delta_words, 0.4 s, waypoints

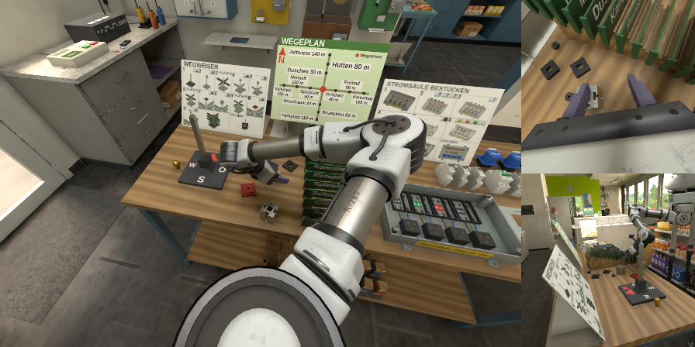R 68 544 465, 65 69 31, 42 1 -91, 64. Base. Camera 1463, 0 76 65, 100 0 0

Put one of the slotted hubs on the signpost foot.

R left 39 away 39 cw 4
